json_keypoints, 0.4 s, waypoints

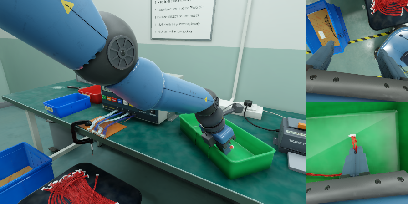R 395 -809 809, 14 -51 -85, -97 -25 -1, 4. L 608 -39 1012, 11 -5 -99, -94 -33 -9, 94. Camera -52 -463 1171, 91 -20 -35, -22 -98 0
{"right": {"points": [378.4, -747.3, 911.3, 406.1, -805.6, 809.5, 383.3, -811.5, 809.4]}, "left": {"points": [594.5, -32.3, 1131.1, 554.1, -57.6, 1007.1, 661.3, -20.0, 1016.9]}}

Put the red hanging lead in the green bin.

{"right": {"points": [378.6, -746.3, 911.3, 425.7, -799.7, 809.6, 364.1, -815.4, 809.3]}, "left": {"points": [594.5, -32.1, 1131.1, 554.1, -57.5, 1007.1, 661.3, -19.9, 1017.0]}}
